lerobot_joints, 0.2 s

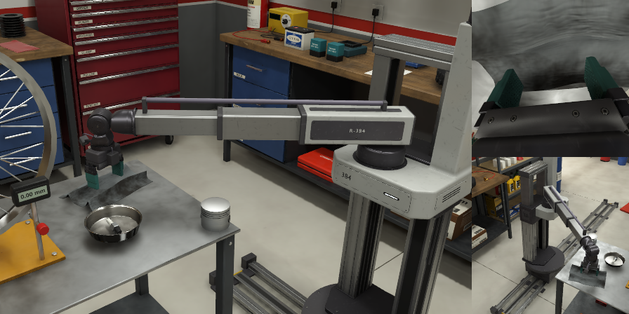R joints 39 218 218 0 -90 33, 698 -530 44, 0 0 -100, -95 -31 0, 94. Torso joints 557. Base. Camera 1321 762 775, -60 -67 -43, -75 66 3
{"j1.pos": 39.3, "j2.pos": 218.4, "j3.pos": 218.4, "j4.pos": 0.0, "j5.pos": -89.9, "j6.pos": 32.6, "grip.pos": 100, "t1.pos": 556.8, "forward.pos": 0.0, "left.pos": 0.0, "turn_left.pos": 0.0}

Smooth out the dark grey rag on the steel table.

{"j1.pos": 39.3, "j2.pos": 218.3, "j3.pos": 218.4, "j4.pos": 0.0, "j5.pos": -89.9, "j6.pos": 32.7, "grip.pos": 100, "t1.pos": 530.0, "forward.pos": 0.0, "left.pos": 0.0, "turn_left.pos": 0.0}
